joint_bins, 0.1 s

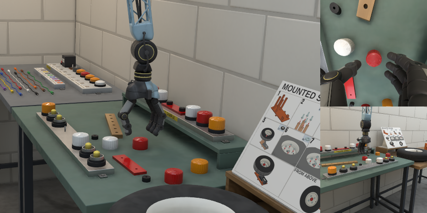R joints 9 76 -3 95 18 9 -13, 652 -122 923, 0 0 -100, 97 -26 0, 70, tips 0 -47 176, 30 45 178, 0 46 178, -30 45 178. Torso joints 934. Camera -478 -1518 1448, 64 73 -24, 76 -65 5

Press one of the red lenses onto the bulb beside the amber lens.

128 131 128 125 128 127 128 116 128 128 128 128 128 128 128 128 128 128 128 128 128
